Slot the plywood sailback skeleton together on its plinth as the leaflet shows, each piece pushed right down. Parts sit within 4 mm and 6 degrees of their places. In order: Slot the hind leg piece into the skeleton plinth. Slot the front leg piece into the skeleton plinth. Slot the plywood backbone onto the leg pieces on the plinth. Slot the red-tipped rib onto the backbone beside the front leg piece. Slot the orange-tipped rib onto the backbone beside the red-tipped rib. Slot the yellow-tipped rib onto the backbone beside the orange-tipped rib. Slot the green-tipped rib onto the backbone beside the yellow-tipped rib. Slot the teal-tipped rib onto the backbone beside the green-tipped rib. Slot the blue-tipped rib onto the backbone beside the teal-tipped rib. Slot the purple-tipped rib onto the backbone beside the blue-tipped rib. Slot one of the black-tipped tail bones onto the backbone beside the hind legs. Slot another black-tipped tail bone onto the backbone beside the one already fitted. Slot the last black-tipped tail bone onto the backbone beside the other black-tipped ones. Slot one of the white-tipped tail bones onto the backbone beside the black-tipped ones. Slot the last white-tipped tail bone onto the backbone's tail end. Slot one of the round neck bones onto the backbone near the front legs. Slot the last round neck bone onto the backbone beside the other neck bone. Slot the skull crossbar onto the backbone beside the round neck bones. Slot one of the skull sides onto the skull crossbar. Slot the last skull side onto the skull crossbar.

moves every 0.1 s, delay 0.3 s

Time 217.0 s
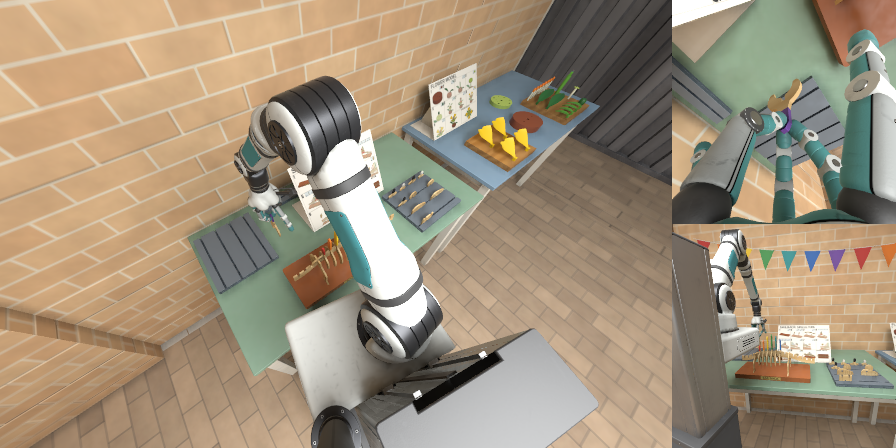C556 R448672381499600500420499440003t500491646i593470644m506508647r494508647l404469642e502544317

R562453499500501499500
R562456496
R562465493
R562476490500500499500
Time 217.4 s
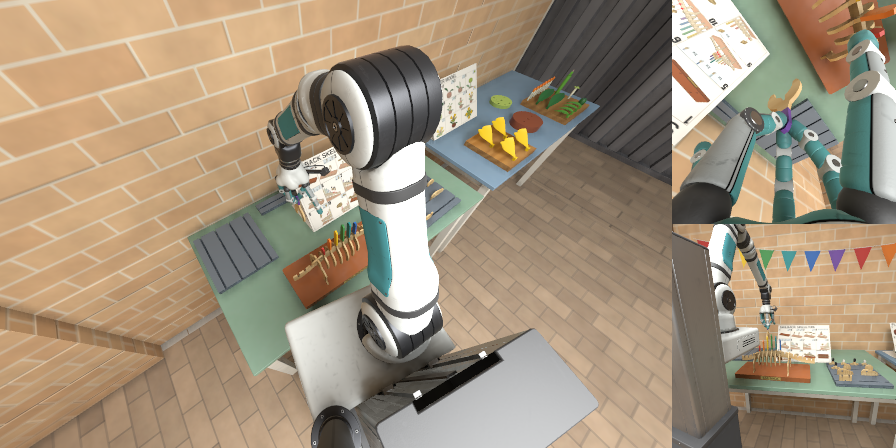C556 R475652383499600500420499441003t500491646i593470644m506508647r494508647l404469642e518534304

R561489486
R559498484500501499500
R552509484
R542519485
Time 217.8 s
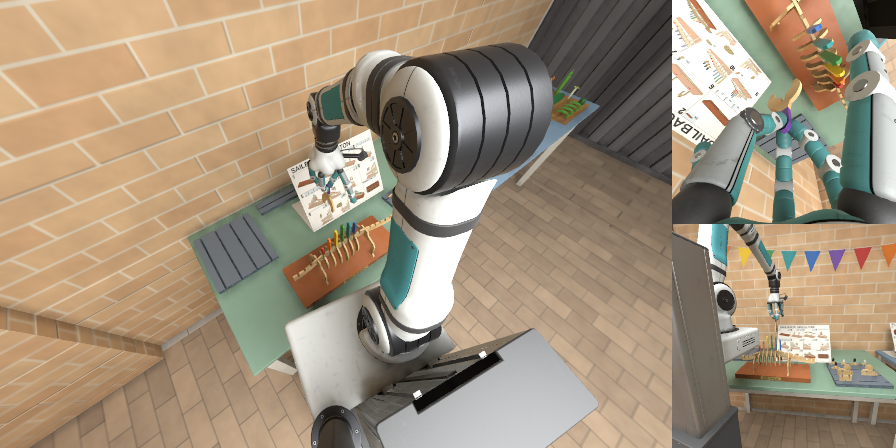C556 R501639379498600501419499441003t500491646i593470644m506508647r494508647l404469642e528530290

R527532490
R513541495
R505546498
R502546499
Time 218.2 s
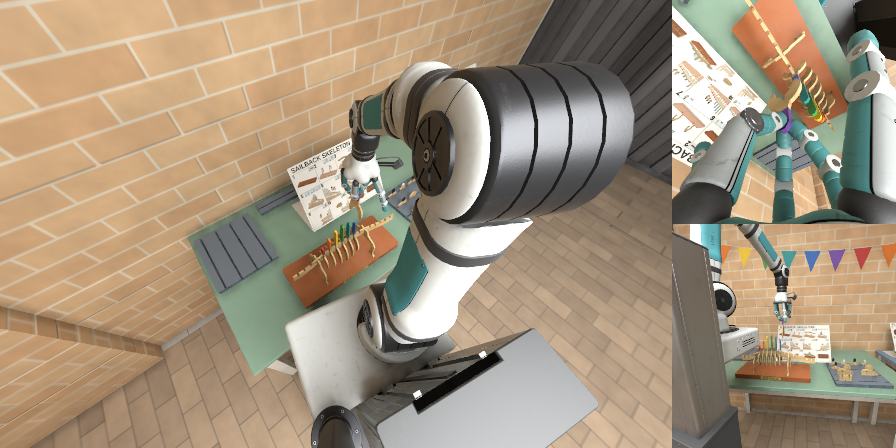C556 R521644373498600501419499442003t500491646i593470644m506508647r494508647l404469642e530530287

R501541499
R500533499
R500520500
R501510499
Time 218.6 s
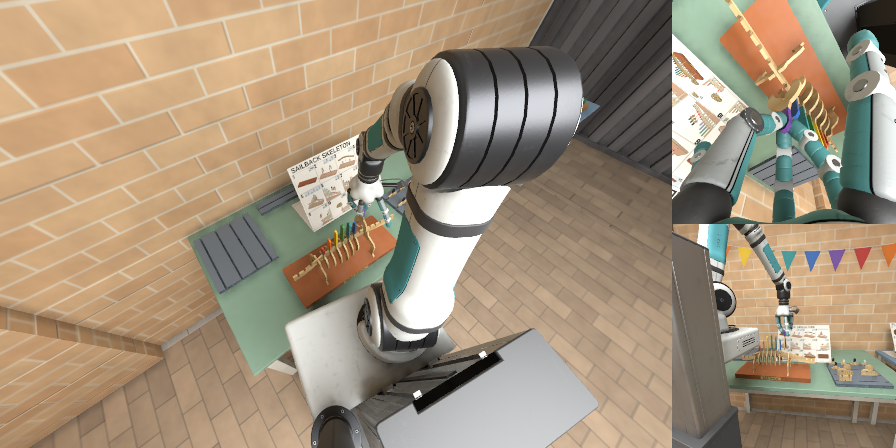C556 R523664372499600500419499442003t500491646i593470644m506508647r494508647l404469642e529532300

hold
R501500499
hold
hold
